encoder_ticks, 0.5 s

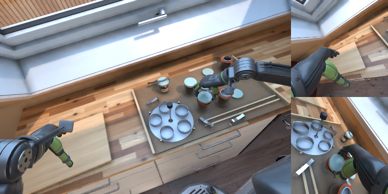R joints 64 74 -54 124 76 -68 25, 433 -257 116, 0 1 -100, 90 43 1, 61, tips 15 9 124, 24 85 126, 6 85 125, -10 43 56, -22 41 51. L joints 106 67 -66 104 83 -96 35, 463 336 306, 0 0 -100, -100 0 0, 96, tips 15 12 123, 21 -106 124, 4 -106 125, -13 -107 122, -28 -104 102. Torso joints 435. Base. Camera 149 156 720, 60 -23 -77, -53 -84 -16
2773,2886,1434,3463,2910,1273,2327,61,15,9,124,24,85,126,6,85,125,-10,43,56,-22,41,51,3256,2805,1292,3228,2994,953,2448,96,15,12,123,21,-106,124,4,-106,125,-13,-107,122,-28,-104,102,435,0,0,2048

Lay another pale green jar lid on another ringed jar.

2751,2891,1425,3470,2892,1298,2333,54,15,11,124,24,85,126,6,85,125,-10,43,56,-22,41,51,3256,2805,1292,3228,2994,953,2448,96,15,12,123,21,-106,124,4,-106,125,-13,-107,122,-28,-104,102,435,0,0,2048
